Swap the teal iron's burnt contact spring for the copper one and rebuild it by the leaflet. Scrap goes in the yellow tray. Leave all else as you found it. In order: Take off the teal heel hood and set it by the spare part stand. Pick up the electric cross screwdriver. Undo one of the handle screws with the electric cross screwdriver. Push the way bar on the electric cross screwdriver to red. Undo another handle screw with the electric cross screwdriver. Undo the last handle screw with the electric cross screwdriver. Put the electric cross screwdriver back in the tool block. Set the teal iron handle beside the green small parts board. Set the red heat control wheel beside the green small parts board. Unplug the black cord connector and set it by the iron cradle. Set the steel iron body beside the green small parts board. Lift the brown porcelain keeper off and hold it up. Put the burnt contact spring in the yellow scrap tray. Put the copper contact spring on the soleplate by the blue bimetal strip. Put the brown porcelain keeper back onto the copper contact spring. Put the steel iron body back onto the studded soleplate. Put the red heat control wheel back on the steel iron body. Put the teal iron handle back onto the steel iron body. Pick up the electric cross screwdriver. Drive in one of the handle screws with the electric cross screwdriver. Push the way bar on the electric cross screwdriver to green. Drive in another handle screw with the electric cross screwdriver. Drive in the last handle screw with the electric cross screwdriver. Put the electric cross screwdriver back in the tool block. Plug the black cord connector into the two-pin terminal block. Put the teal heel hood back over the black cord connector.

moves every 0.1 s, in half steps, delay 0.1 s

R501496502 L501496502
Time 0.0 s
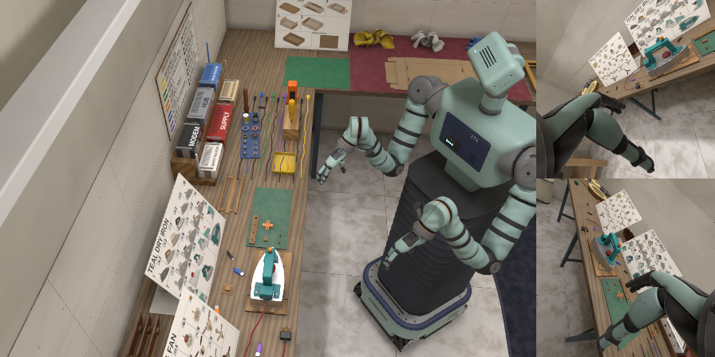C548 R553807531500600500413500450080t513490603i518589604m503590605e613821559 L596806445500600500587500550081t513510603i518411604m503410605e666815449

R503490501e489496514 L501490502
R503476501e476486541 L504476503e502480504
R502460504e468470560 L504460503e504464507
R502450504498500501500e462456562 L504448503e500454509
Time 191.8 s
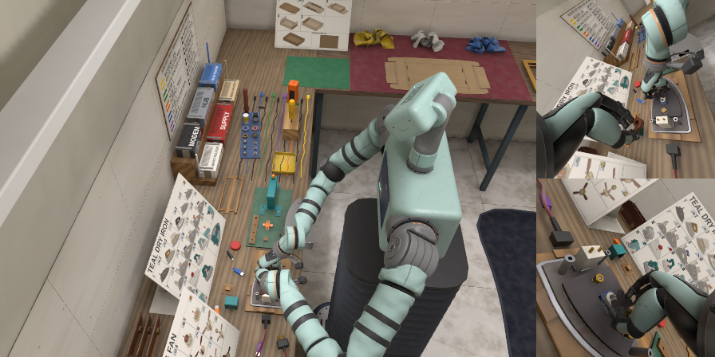C548 R495859464501600505402502482009t515525591i514556591m505537556e553798530 L494821428500600500556500417010t513473605i520450605m506450606e544771346

R503498501
hold
hold
Rt500501499
Rm500499501
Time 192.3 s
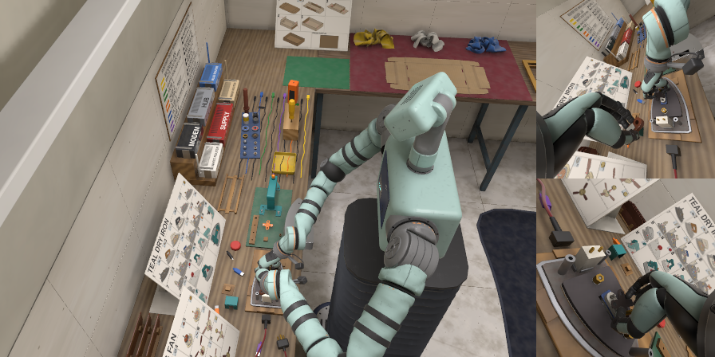C548 R495859464501600505402502482009t515525590i514556591m505537556e553798530 L494821428500600500556500417010t513473605i520450605m506450606e544771346

Lt500481493
Ri500498500
hold
hold
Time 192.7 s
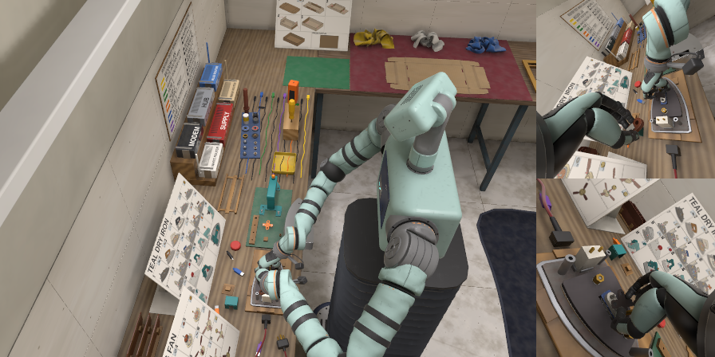C548 R495859464501600505402502482009t515525590i514556591m505536557e553798530 L494821428500600500556500417010t512473604i520451605m506450606e544771346

R501494502
R501492502
R501490502e492494502
R501490502
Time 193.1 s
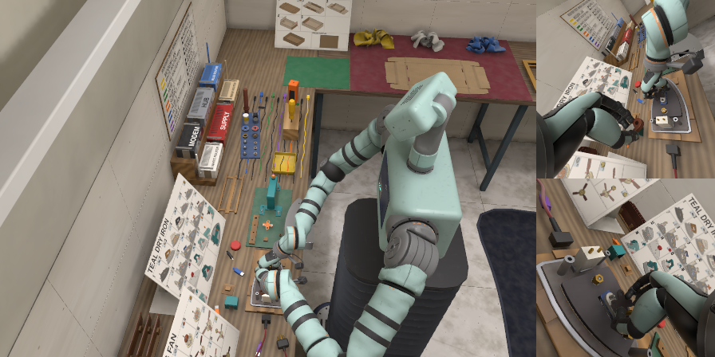C548 R495859464501600505402502482009t515524590i514556592m505536557e552797531 L494821428500600500556500417010t512473604i520451605m506450606e544771346

R501490502
R501490502
R503490501 Lt503481493i498509497m499511495
R504488503
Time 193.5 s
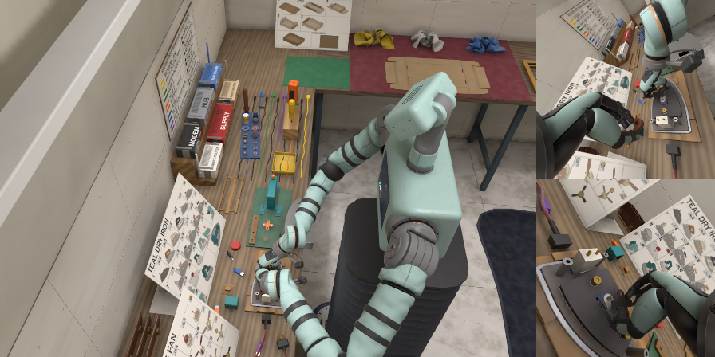C548 R495857464501600505402502482009t515524590i514556592m505536557e552797531 L494821428500600500556500417010t512473604i520451605m506450606e544771346

R502488504
R501490502
R501488502
R503484501
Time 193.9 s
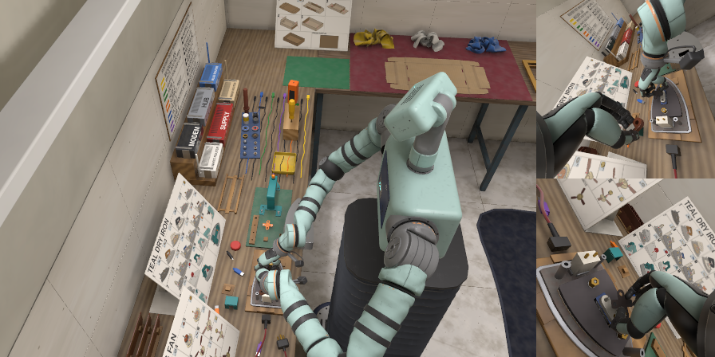C548 R495855464501600505402502482009t515524590i514556592m505536557e552797532 L494821428500600500556500417010t513473605i519450605m506450606e544771346

R503474501
R501464502
R501460502
R503462501
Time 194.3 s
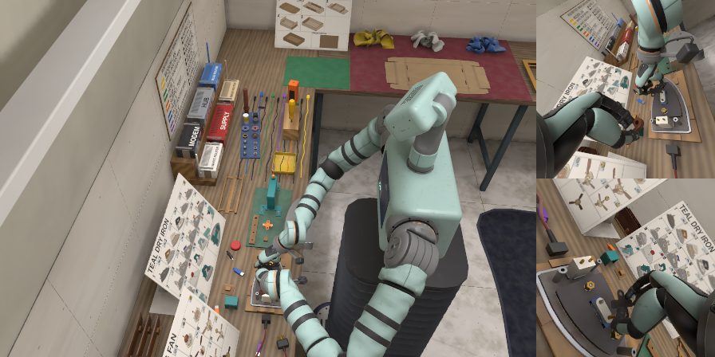C548 R495849464501600505402502482009t515524590i514556592m505536557e551796533 L494821428500600500556500417010t513473605i519450605m506450606e544771346

R503476501
hold
hold
hold
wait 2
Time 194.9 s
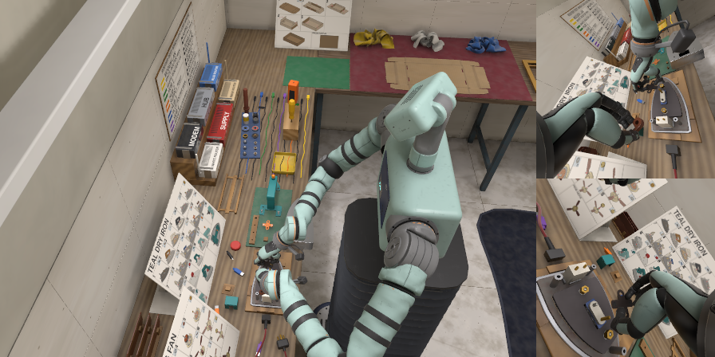C548 R495845464501600505402502482009t515524590i514556592m505536557e551796533 L494821428500600500556500417010t513473605i519450605m506450606e544771346

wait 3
Re511510494
Re540530477
Re561544462
Re566542450
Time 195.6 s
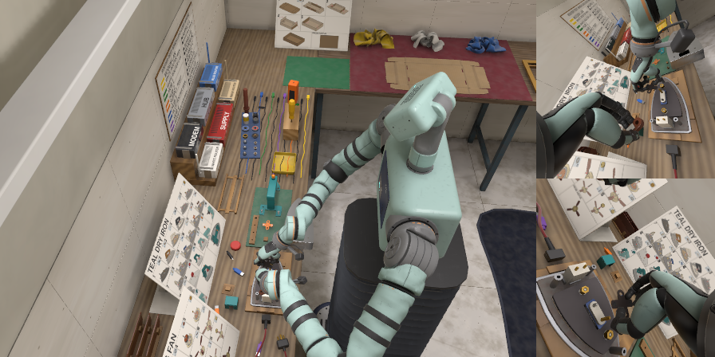C548 R494845464502600504402502482009t515524590i514556592m505536557e555799531 L493821428500600500556500417010t513473605i519450605m506450606e544771346

Re567536443
Re551524451
Rt500503499i500497499
hold
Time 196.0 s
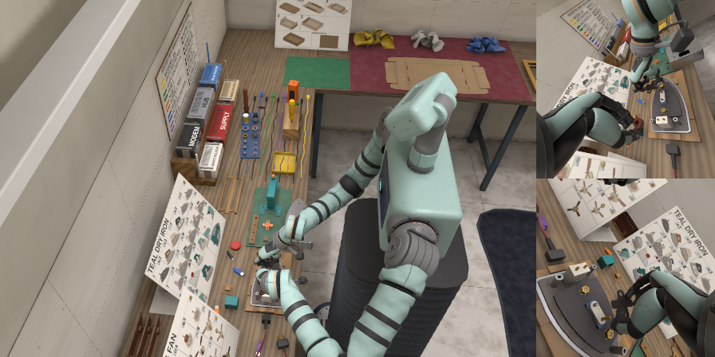C548 R495845464502600505402502482009t515524590i514556592m505536557e569807519 L494821428500600500556500417010t513473605i519450605m506450606e544771346

R501496502501500502500i500498499 Lt501481493
hold
R504496503
R506492524500504500500e499498525
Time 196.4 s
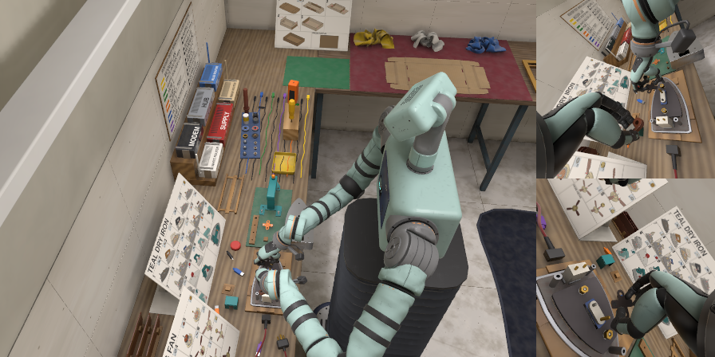C548 R494845464501600505402502482009t515524590i514556592m505536557e569807519 L494821428500600500556500417010t512473605i519450605m506450606e544771346

R509486552500506500500e496496558
R510482571498506501500e498492575
R511480582498508501500e517498563
R512480584500508500500e531504547
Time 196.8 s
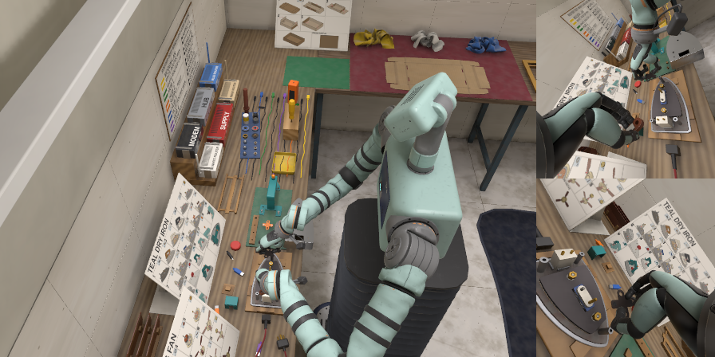C548 R496843476501600504401501486009t515525590i514556591m505536557e569806530 L494821428500600500556500417010t512473605i519450605m506450606e544771346

R513480581500508500500e532502544
R512480579500508500500e529496548
R511480582500510500500
R511480582500510500500i500497499m500501499
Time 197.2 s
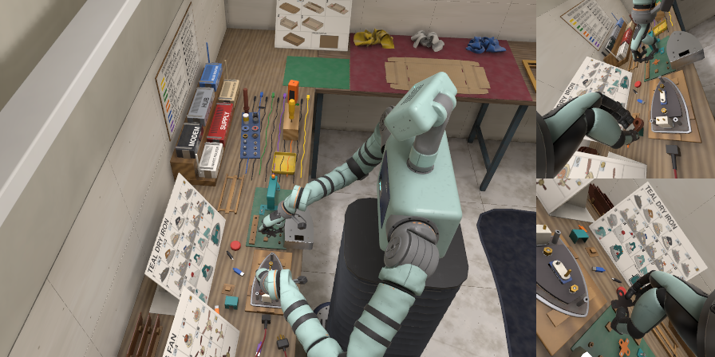C548 R499838496501600504400501494009t515525590i514556591m505536557e578806544 L494821428500600500556500417010t512473605i519450605m506450606e544771346

R511482582500508500500
R511486582500508500500
R512488584500508500500
R512490584500508500500e529476555
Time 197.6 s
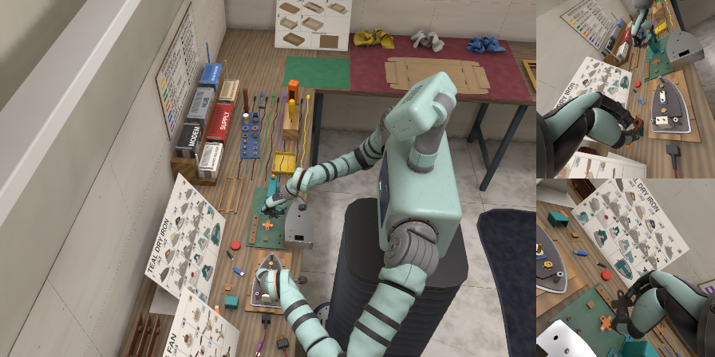C548 R501835515501600503400501500009t515524590i514556591m505537556e585803555 L494821428500600500556500417010t512473605i519450605m506450606e544771346

R513492581498508501500
R514496583500506500500t500502499i500498499
R512496584500506500500
R511498582500508500500m500499501
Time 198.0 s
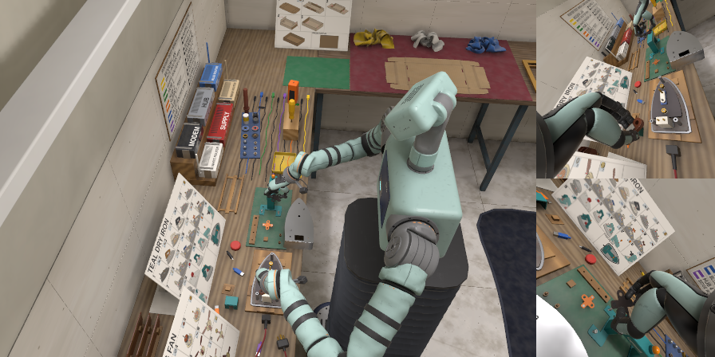C548 R503834533501600502400501505009t515524590i514555591m505537556e592797566 L494821428500600500556500417010t512473605i519450605m506450606e544771346

R513498581500508500500
R514498583501508502500
R512498584501506502500
R511496582500506500500
